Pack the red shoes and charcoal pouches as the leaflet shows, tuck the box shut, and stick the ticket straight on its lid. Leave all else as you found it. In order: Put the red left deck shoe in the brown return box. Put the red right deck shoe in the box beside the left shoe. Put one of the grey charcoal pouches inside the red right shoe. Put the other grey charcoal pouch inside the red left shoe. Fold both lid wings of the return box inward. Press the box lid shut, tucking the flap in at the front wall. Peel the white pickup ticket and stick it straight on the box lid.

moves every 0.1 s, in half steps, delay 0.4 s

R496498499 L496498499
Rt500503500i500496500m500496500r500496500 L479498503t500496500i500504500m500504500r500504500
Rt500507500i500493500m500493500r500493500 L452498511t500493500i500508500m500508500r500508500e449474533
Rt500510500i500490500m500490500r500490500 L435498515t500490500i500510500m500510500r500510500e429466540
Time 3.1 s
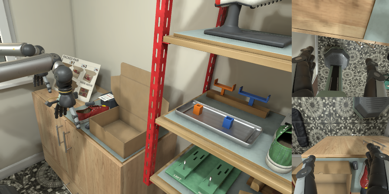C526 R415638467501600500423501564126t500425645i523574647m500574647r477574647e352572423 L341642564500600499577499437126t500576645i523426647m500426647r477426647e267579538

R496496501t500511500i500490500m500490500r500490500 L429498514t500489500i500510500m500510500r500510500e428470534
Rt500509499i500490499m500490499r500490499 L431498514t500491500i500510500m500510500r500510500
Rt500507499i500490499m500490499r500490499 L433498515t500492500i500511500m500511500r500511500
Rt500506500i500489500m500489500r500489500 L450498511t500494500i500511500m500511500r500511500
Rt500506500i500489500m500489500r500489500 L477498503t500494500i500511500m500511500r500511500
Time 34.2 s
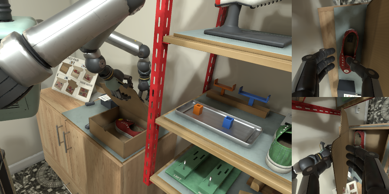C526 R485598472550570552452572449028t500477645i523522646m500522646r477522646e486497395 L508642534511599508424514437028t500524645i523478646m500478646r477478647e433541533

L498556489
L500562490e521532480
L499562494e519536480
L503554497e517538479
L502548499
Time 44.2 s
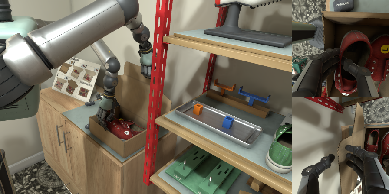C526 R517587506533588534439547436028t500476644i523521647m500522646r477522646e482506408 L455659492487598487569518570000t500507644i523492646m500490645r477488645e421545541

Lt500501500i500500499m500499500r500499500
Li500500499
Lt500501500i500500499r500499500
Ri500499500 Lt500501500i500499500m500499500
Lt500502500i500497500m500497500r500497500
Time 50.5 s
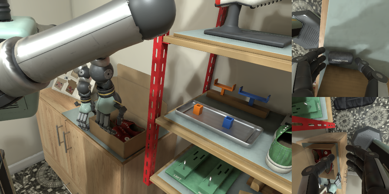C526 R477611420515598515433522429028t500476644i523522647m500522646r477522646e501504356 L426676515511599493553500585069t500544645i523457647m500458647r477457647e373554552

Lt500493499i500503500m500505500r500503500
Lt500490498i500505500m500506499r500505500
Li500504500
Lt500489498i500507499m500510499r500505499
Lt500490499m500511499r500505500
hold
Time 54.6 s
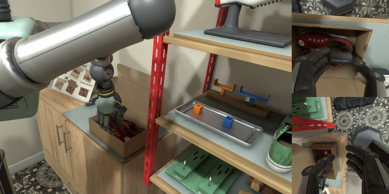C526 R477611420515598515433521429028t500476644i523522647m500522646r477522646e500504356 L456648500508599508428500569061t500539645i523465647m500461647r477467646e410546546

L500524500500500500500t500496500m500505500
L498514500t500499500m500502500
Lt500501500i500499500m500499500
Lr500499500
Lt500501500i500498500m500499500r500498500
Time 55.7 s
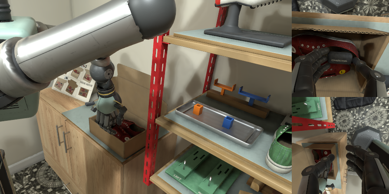C526 R477611420515598515433521429028t500476644i523522647m500522646r477522646e500504356 L457658499509599508429501570065t500541645i523463647m500458647r477466646e412552545

Lt500502500m500502500
hold
Lm500501500
hold
hold
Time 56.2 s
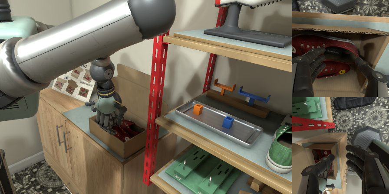C526 R477611420515598515433521429028t500476644i523522647m500522646r477522646e500504356 L457658499509599508429501570076t500548645i523454647m500454647r477454646e412552545

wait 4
L495474495
L492448498t500499500i500502500m500502500r500502500e494466507
L482440516500504500500t500495500i500505500m500505500r500506500
L465448541499506504500t500492500i500508500m500509500r500509500
L450464572497506503500t500489500i500511500m500511500r500511500
L440482595497506503500t500490500i500505500m500505500r500505500
L434494603497506503500t500496500i500505500m500505500r500505500
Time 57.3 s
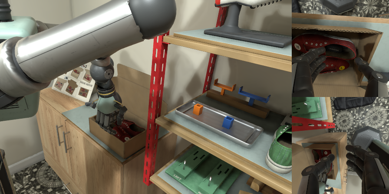C526 R477611420515598515433521429028t500476644i523522647m500522646r477522646e500504356 L455649500509599508429501571074t500547645i523455647m500456647r477455646e409547547

L436500604498504501500i500501500m500501500r500500501
L441504601498504501500t500497499i500503500m500503500r500503500
L441508599499506504500t500498500i500501500m500501500r500501500
L441512601499506504500t500497500i500501500m500501500
L442516603499506504500t500493499i500504500m500504500r500503500
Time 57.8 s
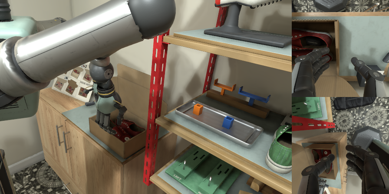C526 R477611420515598515433521429028t500476644i523522647m500522646r477522646e500504356 L439645525507600504433501574055t500537645i523464647m500465647r477465646e375544552

L442518603500508502500t500498500i500501500m500501500r500501500
L444518604500510502500t500501500i500501500
L446518606499510504500t500502500
L451516601499510504500t500502500
L456518590499512506500
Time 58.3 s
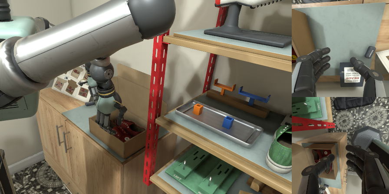C526 R477611420515598515433521429028t500476644i523522647m500522646r477522646e501504355 L424649554505600502438501578047t500532645i523467647m500468647r477467647e355545549

L466516572499514506500
L480508540
hold
hold
L499496496
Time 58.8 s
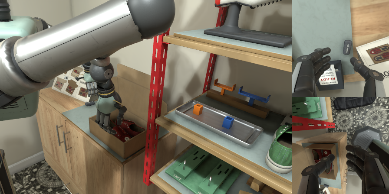C526 R477611420515598515433521429028t500476644i523522647m500522646r477522646e501504355 L411654580501600499447501585050t500534645i523467647m500467647r477467647e355546550

hold
hold
L500500498
hold
L499498496
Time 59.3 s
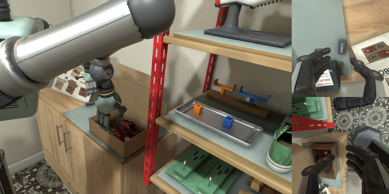C526 R477611420515598515433521429028t500476644i523522647m500522646r477522646e501504355 L410655582500600500448501585050t500535645i523467647m500467647r477467647e355546550

hold
hold
hold
L494520499
L488544499
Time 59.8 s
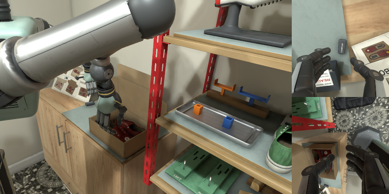C526 R477611420515598515433521429028t500476644i523522647m500522646r477522646e501504355 L411655582500600500448500585050t500535645i523467647m500467647r477467647e356546550

L488558499
L490560500
L494558499
L499548498
L499534496
L499522496
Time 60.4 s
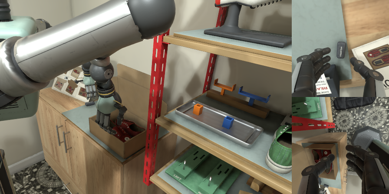C526 R477611420515598515433521429028t500476644i523522647m500522646r477522646e501504355 L409665582500600499448500585050t500535645i523467647m500467647r477467647e360549550

L499510498
hold
hold
Lt500498500i500502500m500502500r500502500
Lt500495500i500506500m500505500r500505500
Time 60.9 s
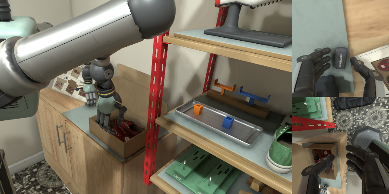C526 R477611420515598515433521429028t500476644i523522647m500522646r477522646e501504355 L408676582500600500448500585050t500535645i523467647m500467647r477467647e364552551

Lt500492500i500509500m500509500r500509500
Lt500489500i500511500m500511500r500511500
Lt500499500i500501500m500501500r500501500
Lt500495499i500503499m500503499r500502499
Lt500498500i500503500m500502500r500502500
Lt500495500i500505500m500505500r500505500
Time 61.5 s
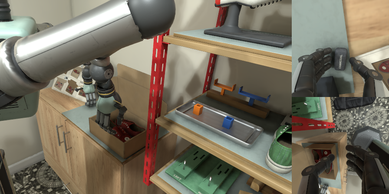C526 R477611420515598515433521429028t500476644i523522647m500522646r477522646e501504355 L408676582500600500448500585036t500528645i523475647m500475647r477474647e364552551

Li500504500m500504500
Lt500499500i500501500m500501500r500499500
Lt500495498i500502499m500502499r500501499
Lt500491497i500504499m500504499r500503499
Lt500489496i500505498m500505498r500505498
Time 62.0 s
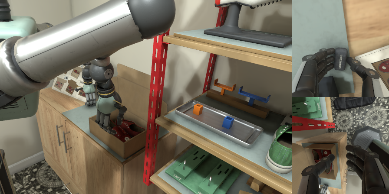C526 R477611420515598515433521429028t500476644i523522647m500522646r477522646e501504355 L408676582500600500448500585029t500525645i523478647m500478647r477478647e364552551

Li500506498m500506498r500506499
Li500507498
hold
hold
hold
hold
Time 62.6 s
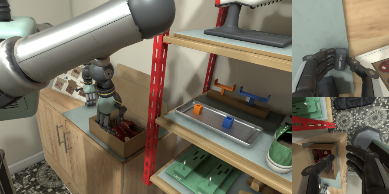C526 R477611420515598515433521429028t500476644i523522647m500522646r477522646e501504355 L408676582500600500448500585027t500523644i523479646m500479646r477478646e364552551

L499496498
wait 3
L499482498
L499462498
L500438492502506500500
L507422481502514500500
L521424447504526501500
L535438414506534501500
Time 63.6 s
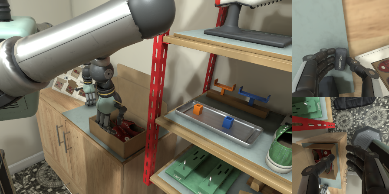C526 R477611420515598515433521429028t500476644i523522647m500522646r477522646e501504355 L408674583500600500448500585026t500523644i523479646m500479646r477478646e362550551

L543452397508534502500
L548460396506532501500
L554466396506530499500
L558468397505528497500
L561470400504524499500e562500515
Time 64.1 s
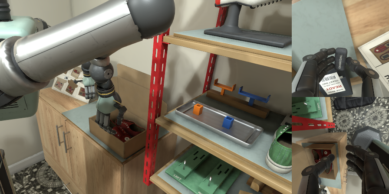C526 R477611420515598515433521429028t500476644i523522647m500522646r477522646e501504355 L414656569500600504467496594026t500523644i523479646m500479646r477478646e353546549

L567470403504522499500e585498514
L572472404504524499500e602498510
L574476405506524499500
L580480408506524499500e628494498
L585484412506526499500e643476485
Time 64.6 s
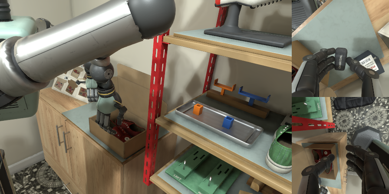C526 R477611420515598515433521429028t500476644i523522647m500522646r477522646e501504356 L430647541503599510492491599026t500523644i523479646m500479646r477478646e366546552

L588488416506530499500e651460471
L591492423508532500500e645458455
L594496426511534498500e635474444
L598500427509540498500
L596508433509544498500
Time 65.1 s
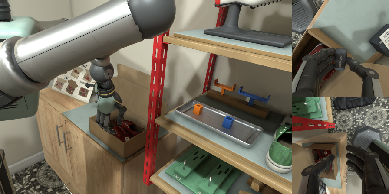C526 R477611420515598515433521429028t500476644i523522647m500522646r477522646e501504356 L452642517506599515517485597026t500523644i523479646m500479646r477478646e402541549

R496500499 L597512437511546497500
L587512447509542496500
L571512460507536496500
L538506478503520497500
L510500492500506498500
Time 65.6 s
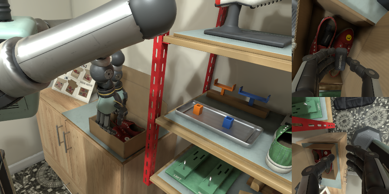C526 R477611420515598515433521429028t500476644i523522647m500522646r477522646e500504356 L479643498514597520550476583026t500523644i523479646m500479646r477478646e433539532

hold
hold
hold
hold
L498500501
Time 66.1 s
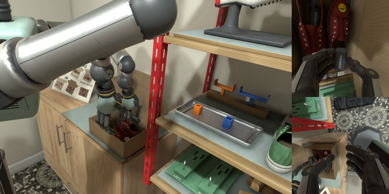C526 R477611420515598515433521429028t500476644i523522647m500522646r477522646e500504356 L492645491520596521566471569026t500523644i523479646m500479646r477478646e440540526

hold
hold
hold
L500518500e508506494
L504538499500502500500
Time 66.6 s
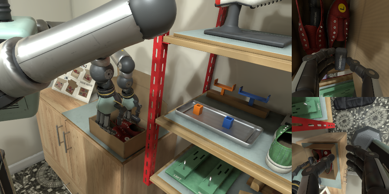C526 R477611420515598515433521429028t500476644i523522647m500522646r477522646e500504356 L492645491520596521566471569026t500523644i523479646m500479646r477478646e440540526

L506542499
L506536501
L503528503
L503522503t500493499i500504499m500504499r500504499
L500512502t500498500i500501500m500501500r500501500
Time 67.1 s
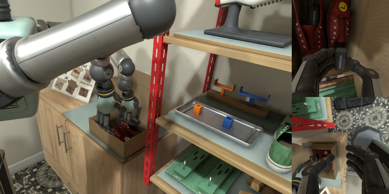C526 R477611420515598515433521429028t500476644i523522647m500522646r477522646e500504356 L493651491520596521567471569026t500523644i523479646m500479646r477478646e441544525

Lt500501500i500499500m500499500r500499500
L498498500
Li500499500m500499500r500499500
Lt500500499i500499500m500499500r500499500
Lt500503500i500497500m500497500r500497500
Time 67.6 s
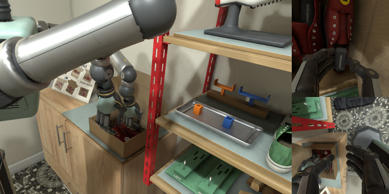C526 R477611420515598515433521429028t500476644i523522647m500522646r477522646e500504356 L494657492520596521567471569028t500524645i523479647m500478646r477478647e441547524

Lt500506500i500493500m500495500r500494500
Lt500506500i500494500m500495500r500495500
Lt500504500i500496500
hold
hold
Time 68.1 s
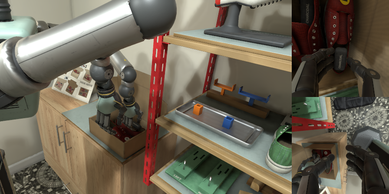C526 R477611420515598515433521429028t500476644i523522647m500522646r477522646e500504356 L494657492520596521567471569034t500527644i523475647m500475647r477474647e441547524

hold
L493472494
L484446490t500499501i500502500m500502500r500502500
L471430493495500505500t500499500i500501500m500501500
L455424499489500512500t500495499i500503499m500503499r500503499
L438424510483500519500t500498500i500503500m500503500r500503500e451452542
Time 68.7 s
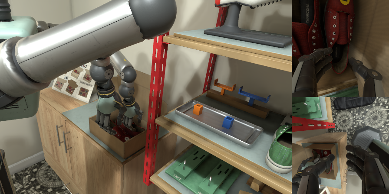C526 R477611420515598515433521429028t500476644i523522647m500522646r477522646e500504356 L494655492520596520567471569042t500531644i523471647m500471647r477471647e441546525

L430428516478498522500t500496500i500505500m500505500r500505500e437458549
L434438517478498522500t500496500e438466543
L445450514481500518500t500496500i500505500m500504500r500504500e452468528
L468468505489500512500t500499500i500501500m500499500r500501500e477476511
Lt500497500i500502500m500502500r500502500
